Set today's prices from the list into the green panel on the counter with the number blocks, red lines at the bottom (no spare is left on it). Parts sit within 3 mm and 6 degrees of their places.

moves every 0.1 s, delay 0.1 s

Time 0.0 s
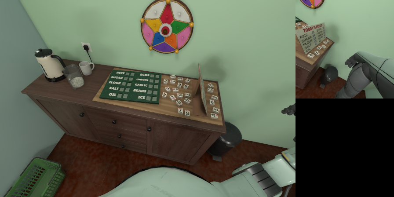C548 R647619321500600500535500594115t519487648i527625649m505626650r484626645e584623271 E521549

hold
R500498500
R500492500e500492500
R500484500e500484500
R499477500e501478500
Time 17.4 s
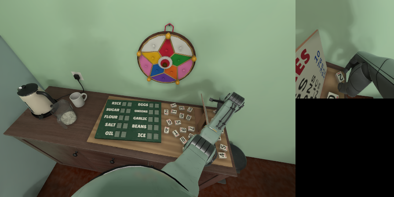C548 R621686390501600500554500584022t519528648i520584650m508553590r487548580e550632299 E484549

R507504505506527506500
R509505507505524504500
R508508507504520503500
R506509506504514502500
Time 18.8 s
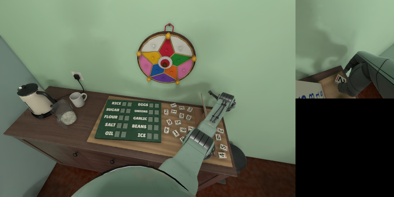C548 R626693394494599512588500547022t519527648i520584650m508553590r487548580e549629304 E484549

R500510500500502500500
R500512500
R500511500
R500509500
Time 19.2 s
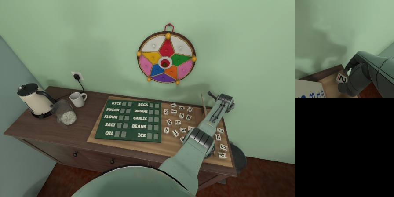C548 R626696394494599512589500545022t519527648i520584650m508553590r487548580e549628305 E484549

R501506500
R500503500
hold
hold
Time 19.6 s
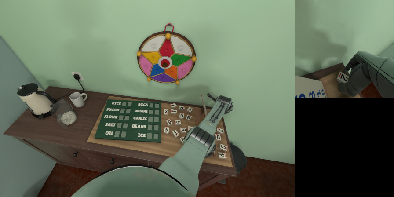C548 R626699394494599512589500545022t519527648i520584650m508553590r487548580e550627305 E484549

Rt500503500i500496500
Rt500505500i500495500
Ri500494500
Rt500504500i500494500
Rt500503500i501494500
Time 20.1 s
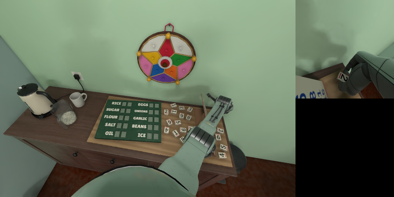C548 R626699394494599512589500545016t519531648i520580650m508552590r487548580e549627305 E484549

Rt501500500i500497499
Rt501505499i501494498m500500498r500500498
Rt501511498i501490497m500499496r500500496
R500496500t501513497i502489497
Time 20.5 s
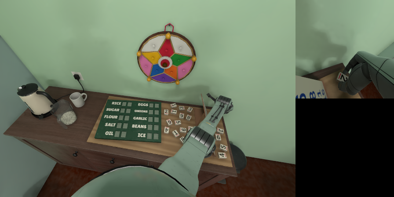C548 R626699394494599512589500545014t520531649i521577650m508553589r487548579e549627305 E484549

R500489500t501514497i502488497m500500496r500500496
R500481499m500500496r500500497
R499475499500499500500m500500496r500500497
R497468499501497500500m500500496r500501497
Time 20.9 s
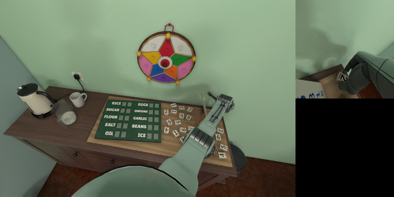C548 R626695394494599513589499545012t519533649i521577650m508552584r487549574e549628304 E484549

R494461498501494501500
R490455496501490501500m500500496r500501497
R484450494501485502500
R477448493501481502500m500500497r500501497
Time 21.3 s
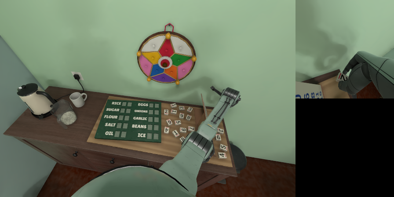C548 R624678393493599514585499553012t519533649i521577650m508552580r487550571e548632301 E484549

R469449492501478502500
R460457490501475503500m500501498r500501498
R452464490501472503500
R447473490500471502500
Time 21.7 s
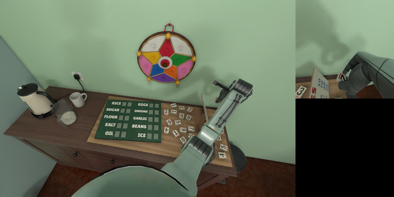C548 R610657389487598512564499577012t519533649i521577650m508552577r487551568e548635298 E484549

R443484491500470502500
R439493492499471502500
R438500492499472502500
R438506492499473502500
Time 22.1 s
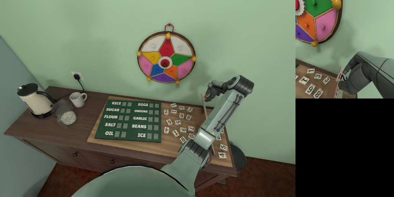C548 R585649385482598506526499597013t519533649i521577650m508553576r487551567e544639297 E484549

R438510493499473502500
R439514493499474501500
R440517493500475501500
R439518494500476501500
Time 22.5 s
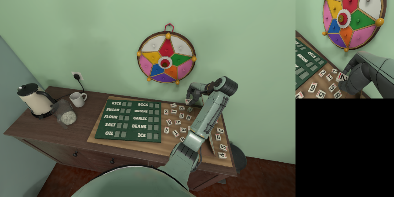C548 R559653381482598498486500599013t519533649i521577650m508553576r487551567e535644295 E484549

R439520494499477501500
R440521494499477501500
R441522494500477500500
R440522494500478500500
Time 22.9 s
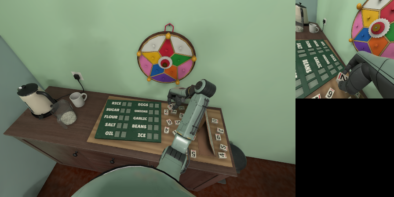C548 R533661378484598491453500588013t519533649i521577650m508553576r487551567e525650294 E484549

R440523493500478501500
R441522493500478501500
R441521494500479500500
R441521494501479500500
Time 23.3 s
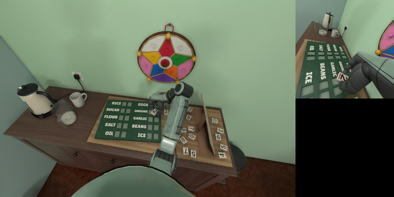C548 R507670374488598487426500568013t519533649i521577650m508553576r487551567e514653293 E484549

R440520493501479500500
R440519492501479500500
R440518492501480500500
R442518492501481501500
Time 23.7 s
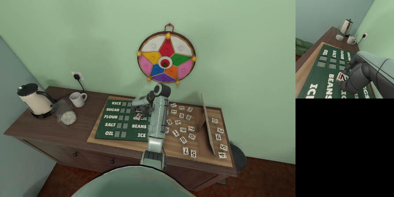C548 R481679371494599485409501540013t519533649i521577650m508553576r487551567e503655293 E484549

R446517493501482501500
R454516494501484501500
R465514495501489501500
R476512496501493501500
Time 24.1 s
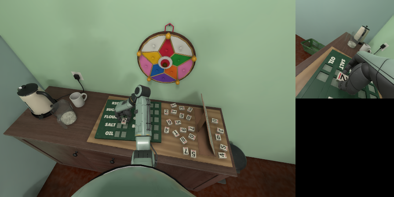C548 R458687368499599485401501514013t519533649i521577650m508553576r487551567e494654294 E484549

R487511498501496500500
R494508499501498500500t502513497m500501500r500501500
hold
R500501500500500501500
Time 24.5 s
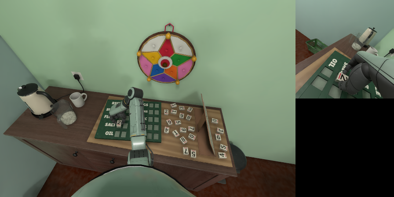C548 R451692366500599486400501506013t519533649i521577650m508553576r487551567e491654294 E484549

hold
hold
hold
hold
hold
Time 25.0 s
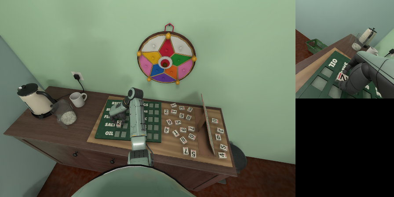C548 R451692366499599486400500506013t520533649i521577650m508554576r487552567e491654294 E484549

R498502500500502499500
R496505500500503499500
R497506500
R499506500
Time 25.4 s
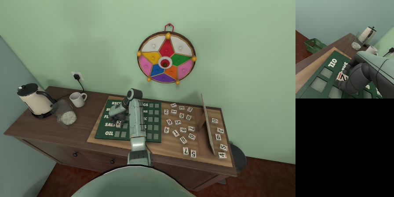C548 R449694366499599486400501509013t520533649i521577650m508554576r487552567e490655294 E484549

R500506500
R500505500
R500503500
hold
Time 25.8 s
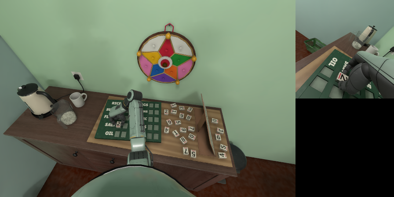C548 R449696366499599486400501509013t520533649i521577650m508554576r487552567e490655293 E484549

hold
hold
Rt501507499i500494499
R500499500t499500500i500499500
Rt500499500i500501500
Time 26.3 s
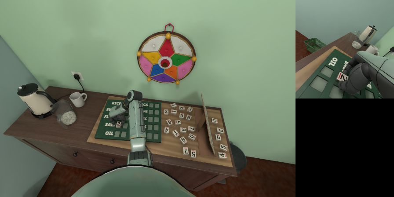C548 R449696366499599486400501509014t520533649i521577650m508554576r487552567e490655293 E484549

hold
Rt500499500i500501500
hold
Rt501495500i500504500
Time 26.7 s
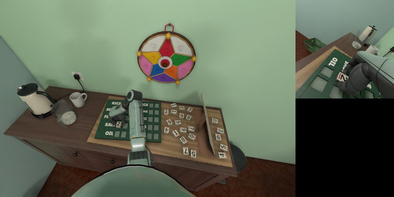C548 R449696366499599486400501509016t519531649i521579650m508554576r487552567e490655293 E484549

Rt501496500
Rt500498500i499504500m500499503r500499502
Rm500499507r500498506
hold
